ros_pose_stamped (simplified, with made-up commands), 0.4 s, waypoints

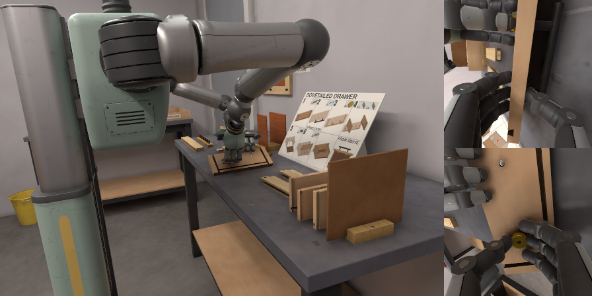R 387 245 859, 2 60 -80, -13 -79 -60, 16, tips 0 -16 144, 23 10 144, 0 18 146, -23 11 145. L 476 287 854, -8 -88 -47, -1 48 -88, 12, tips 0 16 144, 23 -14 146, 0 -14 146, -23 -15 146. Base. Camera 41 -772 1141, 29 93 -22, 95 -32 -7
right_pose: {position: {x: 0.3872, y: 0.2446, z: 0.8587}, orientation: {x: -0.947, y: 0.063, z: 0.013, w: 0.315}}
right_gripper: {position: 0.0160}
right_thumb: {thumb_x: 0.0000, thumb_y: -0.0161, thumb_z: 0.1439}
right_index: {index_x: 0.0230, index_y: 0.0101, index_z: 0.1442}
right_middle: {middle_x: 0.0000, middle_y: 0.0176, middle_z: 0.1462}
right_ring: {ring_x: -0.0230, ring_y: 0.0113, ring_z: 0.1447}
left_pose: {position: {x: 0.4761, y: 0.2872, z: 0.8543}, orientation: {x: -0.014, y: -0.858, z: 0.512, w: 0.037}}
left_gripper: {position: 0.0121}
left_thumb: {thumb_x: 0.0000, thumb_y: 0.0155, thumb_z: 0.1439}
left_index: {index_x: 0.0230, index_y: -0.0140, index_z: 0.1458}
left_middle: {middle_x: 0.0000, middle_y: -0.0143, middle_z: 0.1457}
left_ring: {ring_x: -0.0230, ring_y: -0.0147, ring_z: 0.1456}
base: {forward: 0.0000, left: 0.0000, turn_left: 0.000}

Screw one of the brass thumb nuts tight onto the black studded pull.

right_pose: {position: {x: 0.3867, y: 0.2456, z: 0.8588}, orientation: {x: -0.823, y: 0.471, z: 0.151, w: 0.278}}
right_gripper: {position: 0.0016}
right_thumb: {thumb_x: 0.0000, thumb_y: -0.0066, thumb_z: 0.1401}
right_index: {index_x: 0.0230, index_y: 0.0106, index_z: 0.1442}
right_middle: {middle_x: 0.0000, middle_y: 0.0086, middle_z: 0.1434}
right_ring: {ring_x: -0.0230, ring_y: 0.0115, ring_z: 0.1447}
left_pose: {position: {x: 0.4760, y: 0.2874, z: 0.8545}, orientation: {x: -0.015, y: -0.858, z: 0.513, w: 0.037}}
left_gripper: {position: 0.0000}
left_thumb: {thumb_x: 0.0000, thumb_y: -0.0059, thumb_z: 0.1333}
left_index: {index_x: 0.0230, index_y: -0.0029, index_z: 0.1415}
left_middle: {middle_x: 0.0000, middle_y: -0.0014, middle_z: 0.1400}
left_ring: {ring_x: -0.0230, ring_y: -0.0036, ring_z: 0.1412}
